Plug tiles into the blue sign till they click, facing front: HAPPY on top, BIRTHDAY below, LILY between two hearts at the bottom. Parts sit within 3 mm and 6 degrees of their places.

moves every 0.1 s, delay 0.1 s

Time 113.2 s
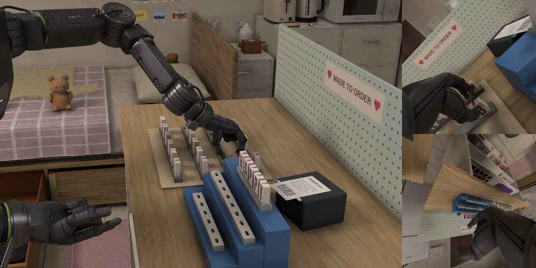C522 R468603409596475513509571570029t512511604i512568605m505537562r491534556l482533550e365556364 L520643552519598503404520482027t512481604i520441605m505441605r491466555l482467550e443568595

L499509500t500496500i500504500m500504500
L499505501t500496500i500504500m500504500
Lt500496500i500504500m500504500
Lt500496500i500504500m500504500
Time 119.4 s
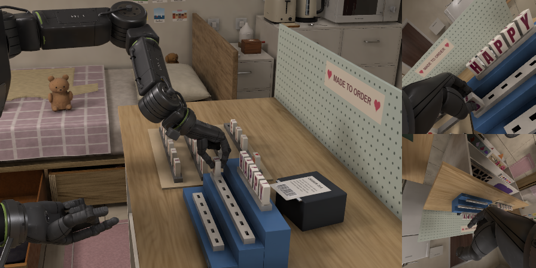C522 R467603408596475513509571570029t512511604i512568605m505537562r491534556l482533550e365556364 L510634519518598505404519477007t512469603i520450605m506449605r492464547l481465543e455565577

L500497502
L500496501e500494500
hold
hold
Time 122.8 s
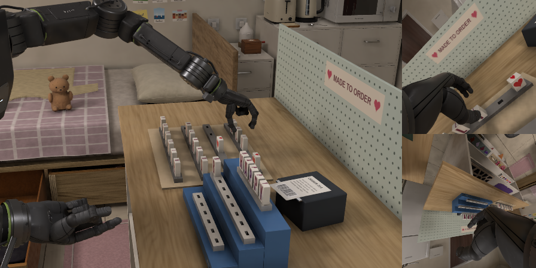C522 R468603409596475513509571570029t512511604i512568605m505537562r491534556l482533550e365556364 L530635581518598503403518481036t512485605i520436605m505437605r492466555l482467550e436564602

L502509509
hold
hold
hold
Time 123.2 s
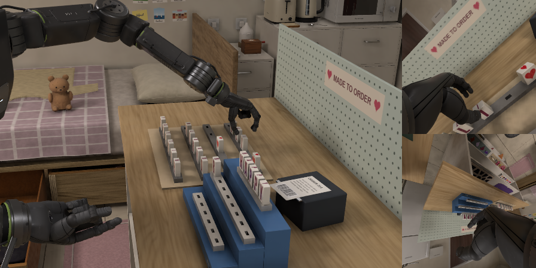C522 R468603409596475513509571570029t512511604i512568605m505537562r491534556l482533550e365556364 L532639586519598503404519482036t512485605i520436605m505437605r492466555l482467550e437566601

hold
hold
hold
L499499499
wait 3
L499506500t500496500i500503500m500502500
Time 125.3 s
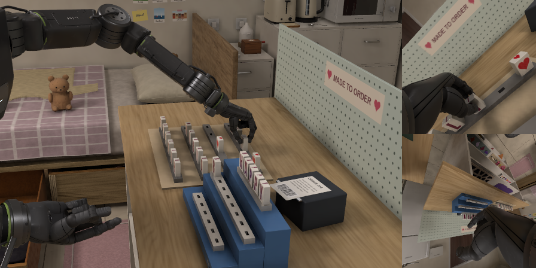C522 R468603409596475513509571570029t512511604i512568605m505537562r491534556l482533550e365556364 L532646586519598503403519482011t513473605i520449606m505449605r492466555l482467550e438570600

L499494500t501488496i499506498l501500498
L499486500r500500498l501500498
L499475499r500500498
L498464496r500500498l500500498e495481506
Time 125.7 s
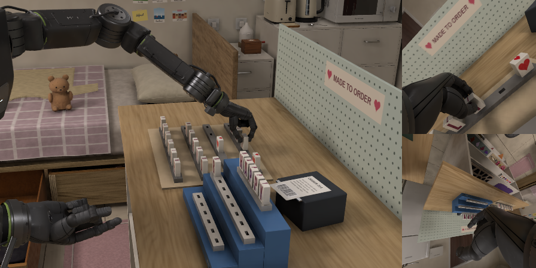C522 R468603409596475513509571570029t512511604i512568605m505537562r491534556l482533550e365556364 L532645585519598503403519482010t513471604i520449605m505449605r492466552l483467547e438569600

L495460488e494479505
L492460477r500500498l500500498e497480503
L489467464500499501500
L486475450
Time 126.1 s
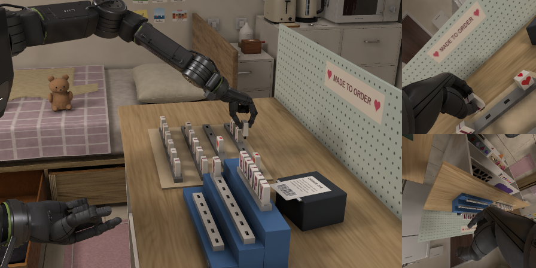C522 R468603409596475513509571570029t512511604i512568605m505537562r491534556l482533550e365555364 L531633582519598503403519482010t513471604i520449605m505449604r492466550l482467545e436563602

L483482441r499499498l500499499
L482486437500500501500e515492485
L482487436e518491481
L482488436500500501500e521489476
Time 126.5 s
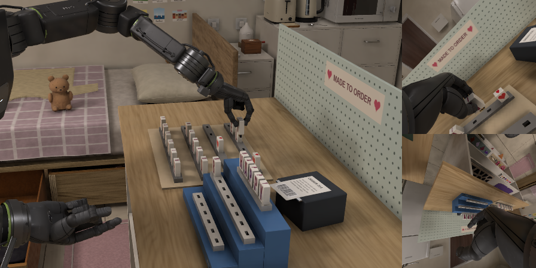C522 R468603409596475513509571570029t512511604i512568605m505537562r491534556l482533550e365556364 L526625564518598503403518481010t513471604i520449605m505449604r492465548l482466544e438560600

L481488436r500499499l500499499
L481488436499500502500
L481488436
L482488436499499502500e524492463
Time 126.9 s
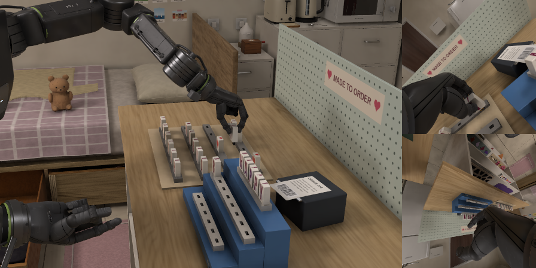C522 R468603408596475513509571570029t512511604i512568605m505537562r491534556l482533550e365556364 L520621541517598504403517481010t513471604i520449605m505449604r491465547l482465543e445556592

L482491438e523493461
L483496442e522495458
L486505452500500501500
L490514466
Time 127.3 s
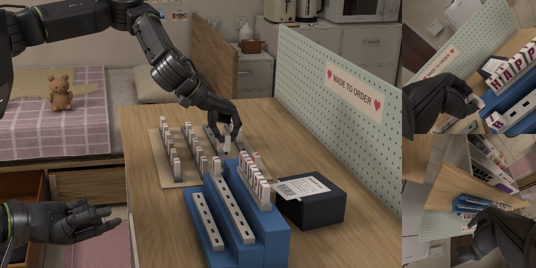C522 R468603408596475513509571570029t512511604i512568605m505537562r491534556l482533550e365556364 L515619520515599503403516480010t513471604i520449605m505449604r492464547l482465543e453554579

L494521481
L496523492
L498518498
hold
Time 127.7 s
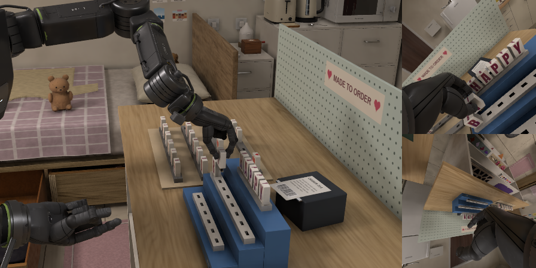C522 R468603408596475513509571570029t512511604i512568605m505537562r491534556l482533550e365556364 L512624510514599503403515480010t513471604i520449605m505449604r492464547l482465543e457558571

hold
hold
hold
hold
hold
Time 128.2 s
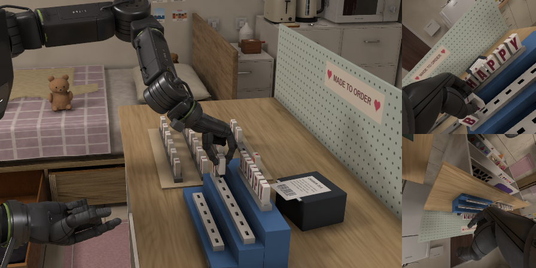C522 R468603408596475513509571570029t512511604i512568605m505537562r491534556l482533550e365556364 L512627510515599503403515480010t513471604i520449605m505449604r492464547l482465543e457559571

L499499502
L499499503
hold
hold
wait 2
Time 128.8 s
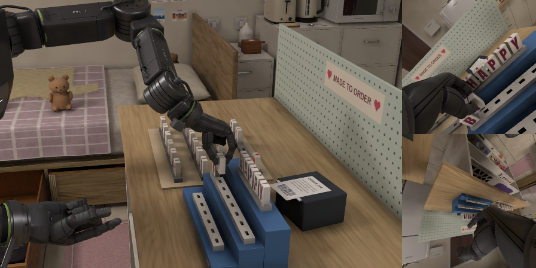C522 R468603408596475513509571570029t512511604i512568605m505537562r491534556l482533550e365556364 L512627511515599503403515480010t513471604i520449605m505449604r492464547l482465543e457559571

L498502500500499499500
L497505500
L496506500
L498505500
L498505501
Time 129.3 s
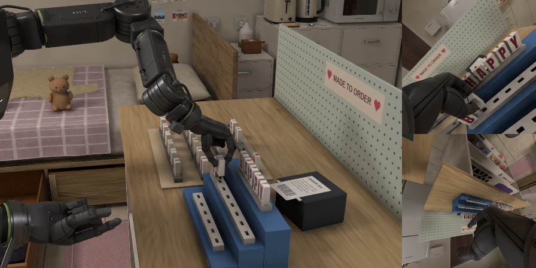C522 R468603408596475513509571570029t512511604i512568605m505537562r491534556l482533550e365556364 L512628510515599503403516480010t513471604i520449605m505449604r492464547l482465543e457560571

L499504501
L499504501
L499504501
L499504501
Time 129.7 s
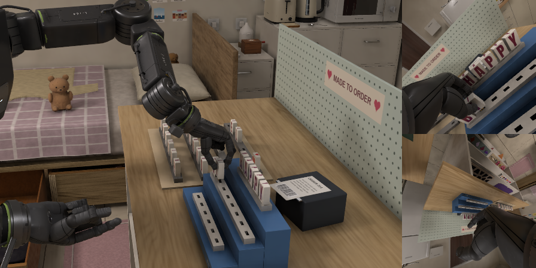C522 R468603408596475513509571570029t512511604i512568605m505537562r491534556l482533550e365556364 L512630510515599503403516479010t513471604i520449605m505449604r492464547l482465543e457561570

L499504501
hold
hold
hold
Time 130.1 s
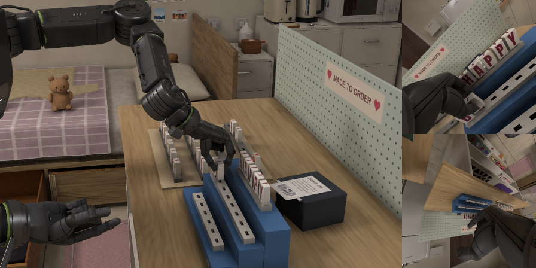C522 R467603408596475513509571570029t512511604i512568605m505537562r491534556l482533550e365556364 L511631510516599503403516479010t513471604i520449605m505449604r492464547l482465543e458562570

L500500501
L499497501e500496499
L499496502e500494499
L499495501
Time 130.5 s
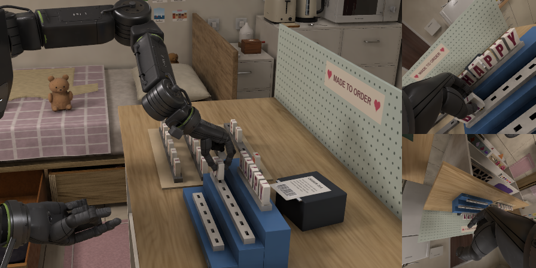C522 R468603408596475513509571570029t512511604i512568605m505537562r491534556l482533550e365556364 L511631510515599503403516479010t513471604i520449605m505449604r492464547l482465543e458561570

L500495501
L500497501
L500500502
L500503502
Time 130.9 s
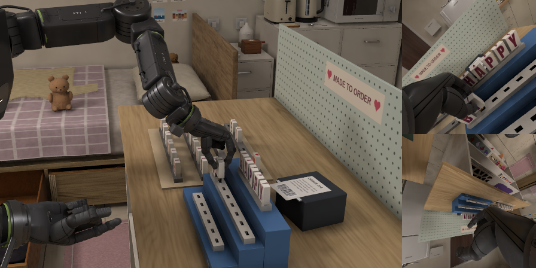C522 R468603408596475513509571570029t512511604i512568605m505537562r491534556l482533550e365556364 L512629510515599503403516479010t513471604i520449605m505449604r492464547l482465543e458560570

L500504502
L500504501
L499504501
L499504501
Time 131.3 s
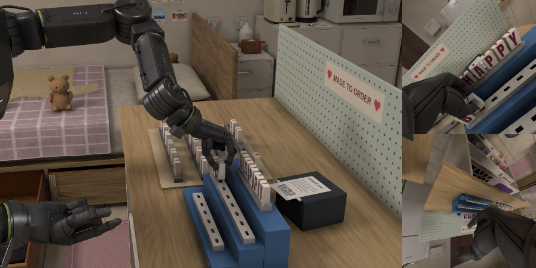C522 R468603408596475513509571570029t512511604i512568605m505537562r491534556l482533550e365556364 L512631510515599503403516479010t513471604i520449605m505449604r492464547l482465543e458561570

L499503501
L499502501
hold
hold
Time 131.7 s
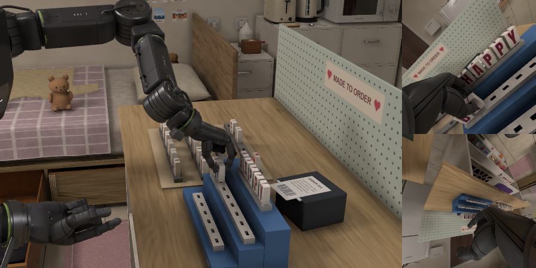C522 R468603408596475513509571570029t512511604i512568605m505537562r491534556l482533550e365556364 L512632510515599503403516479010t512471604i520449605m505449604r492464547l482465543e458562570

hold
L499503501t502484494i499508497m500507497r500500501
L499506501t505469484i498516493m499515493l500501501
L499510501t508457469i496524488m499522487
L499512501t508455466i495525487m499523486
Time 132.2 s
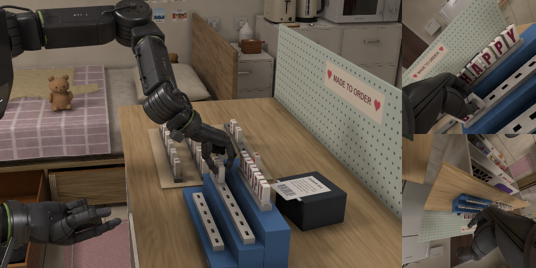C522 R468603408596475513509571570029t512511604i512568605m505537562r491534556l482533550e365556364 L512633510515599503403516479009t513471604i520449605m505449604r492465547l482465543e458562570

L499516501t508456467l500499500
L500519502r500499499
Lt509457467l500499499
L501516502500500501500
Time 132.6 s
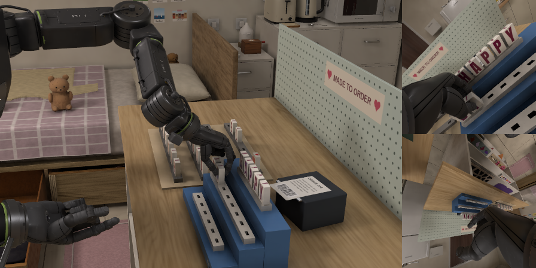C522 R467602408596475513509571570029t512511604i512568605m505537562r491534556l482533550e365556364 L512634510517599503404517479007t512468603i520449605m504449604r492464548l481465544e458564569

L501510502
L501503502
L501499502
L501496501e500493499
